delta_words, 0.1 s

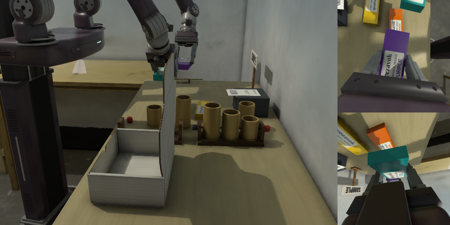R -11 280 1124, 15 79 60, -97 1 22, 61. L 65 284 1331, -13 85 -52, -97 0 23, 60. Base. Camera 1232, 0 37 93, 100 0 0

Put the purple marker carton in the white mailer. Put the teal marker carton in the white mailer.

R left 1 near 3 tipaway 0 close 10 L left 1 up 1 near 3 tipaway 0 close 10 B498477503
